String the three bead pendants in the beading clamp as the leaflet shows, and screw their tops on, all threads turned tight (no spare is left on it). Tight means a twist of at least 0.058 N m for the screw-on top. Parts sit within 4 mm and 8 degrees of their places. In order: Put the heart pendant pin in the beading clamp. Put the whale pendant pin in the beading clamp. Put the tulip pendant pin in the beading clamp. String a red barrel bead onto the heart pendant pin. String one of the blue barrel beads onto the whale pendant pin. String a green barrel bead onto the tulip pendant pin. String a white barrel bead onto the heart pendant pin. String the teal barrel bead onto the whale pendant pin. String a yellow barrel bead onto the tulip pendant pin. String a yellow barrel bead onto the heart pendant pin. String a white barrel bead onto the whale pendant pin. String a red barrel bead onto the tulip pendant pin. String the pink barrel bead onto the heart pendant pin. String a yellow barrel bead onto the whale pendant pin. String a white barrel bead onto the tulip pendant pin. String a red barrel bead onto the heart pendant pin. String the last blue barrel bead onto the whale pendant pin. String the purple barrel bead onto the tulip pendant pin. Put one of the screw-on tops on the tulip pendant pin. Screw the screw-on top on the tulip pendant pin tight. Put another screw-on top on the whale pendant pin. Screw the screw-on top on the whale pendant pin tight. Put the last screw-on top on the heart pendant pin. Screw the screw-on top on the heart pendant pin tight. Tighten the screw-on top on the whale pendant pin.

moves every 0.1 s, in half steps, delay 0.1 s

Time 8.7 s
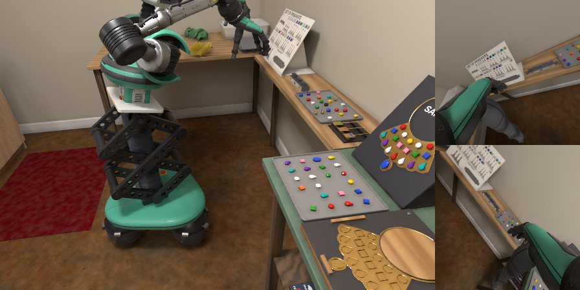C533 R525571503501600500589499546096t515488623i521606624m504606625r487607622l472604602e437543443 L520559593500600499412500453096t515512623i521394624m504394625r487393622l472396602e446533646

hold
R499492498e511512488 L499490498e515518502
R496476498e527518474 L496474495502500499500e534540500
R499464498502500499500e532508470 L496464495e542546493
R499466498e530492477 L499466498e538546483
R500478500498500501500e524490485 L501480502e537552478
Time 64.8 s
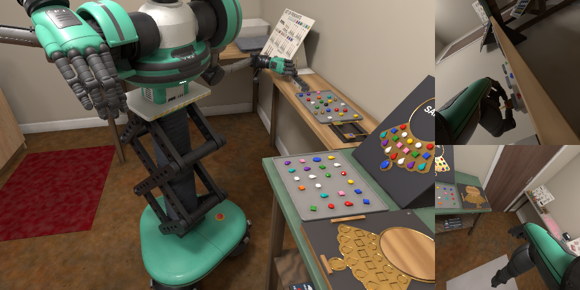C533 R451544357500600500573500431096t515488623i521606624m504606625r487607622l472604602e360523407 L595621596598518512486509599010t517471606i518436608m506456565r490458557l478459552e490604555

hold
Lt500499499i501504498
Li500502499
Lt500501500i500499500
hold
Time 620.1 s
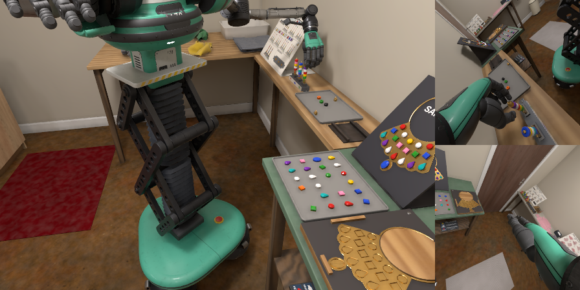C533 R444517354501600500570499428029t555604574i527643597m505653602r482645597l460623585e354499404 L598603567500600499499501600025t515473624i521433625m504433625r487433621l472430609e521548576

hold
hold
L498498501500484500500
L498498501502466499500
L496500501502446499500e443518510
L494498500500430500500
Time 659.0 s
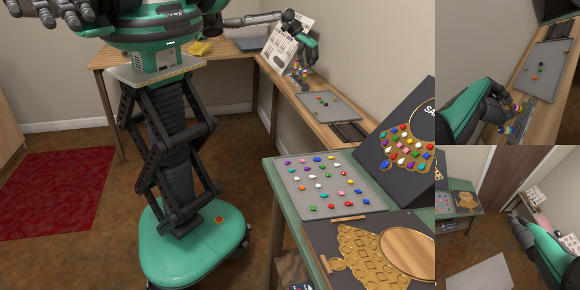C533 R444517354501600500570499428029t555604574i527643597m505653602r482645597l460623585e354499404 L597603567501600499409501542011t515466625i521441626m504440625r487440622l473438609e492558575

L500502500500498500500t500500499m500505500r500505500l500504500
Lm500505500r500505500l500504500
L500500500m500505500r500505500l500505500
Lt501495499i500505499m500500499l500505500
Lt501489497i499508497m500501498l500503500
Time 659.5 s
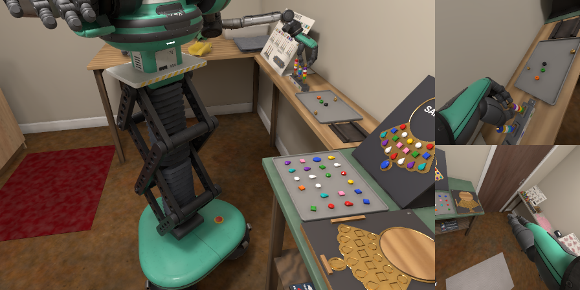C533 R444517354501600500570499428029t555604574i527643597m505653602r482645597l460623585e354499404 L597603567501600499408501540008t515467624i521441626m504448626r487448622l472445609e491558575

L500500500500506500500t502483494i499511496m500502498
L501500502501514502500m500502499
L501500502501524502500t502485495i500512496m500502499r500501500l500501500
L501500502500534500500i500513496
L503500500498538501500
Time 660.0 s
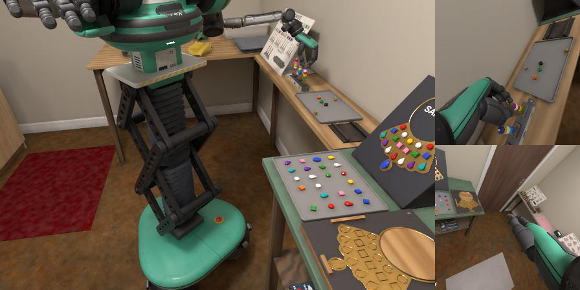C533 R444517354501600500570499428029t555604574i527643597m505653602r482645597l460623585e354499404 L597603567500600500414500552003t515463623i522441626m504449623r487449622l472448609e495557576

L503500500500538500500i498514495
L503498500500538500500t501490497
L503498500500538500500i498514495
L502500499500538500500
L502500499500538500500t500488496m500500501
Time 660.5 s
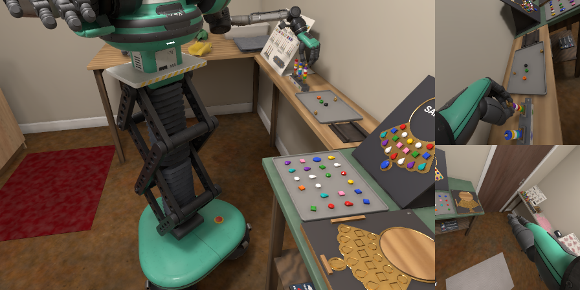C533 R444517354501600500570499428029t555604574i527643597m505653602r482645597l460623585e354499404 L597603567501600499439501579004t516464624i521441626m504450623r487450622l472448609e503554577

L500498500500538500500
L500500500500538500500
L502500499500538500500t499487496
L500500497500538500500i500514495
L500500497501538502500t497486495i500515494
